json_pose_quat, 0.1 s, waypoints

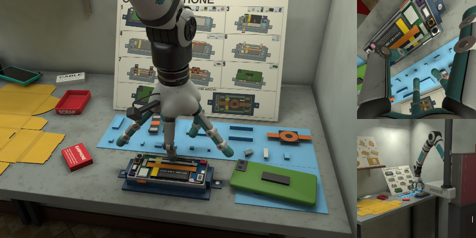R 573 -31 46, 0 0 -100, 97 24 0, 75, tips 0 -45 146, 112 -37 129, 27 37 147, -27 37 147, -112 -36 130. Base. Camera 81 -281 485, 74 37 -57, 42 -91 -4
{"arm": {"position": [0.573, -0.031, 0.046], "rotation": [0.000, -0.618, -0.786, 0.001], "gripper": 0.075, "thumb": [0.000, -0.045, 0.146], "index": [0.112, -0.037, 0.129], "middle": [0.027, 0.037, 0.147], "ring": [-0.027, 0.037, 0.147], "little": [-0.112, -0.036, 0.130]}, "base": [0.000, 0.000, 0.000]}

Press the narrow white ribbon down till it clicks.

{"arm": {"position": [0.572, -0.031, 0.025], "rotation": [0.000, -0.618, -0.786, 0.000], "gripper": 0.076, "thumb": [0.000, -0.047, 0.148], "middle": [0.027, 0.037, 0.146], "ring": [-0.026, 0.036, 0.146], "little": [-0.113, -0.036, 0.129]}}
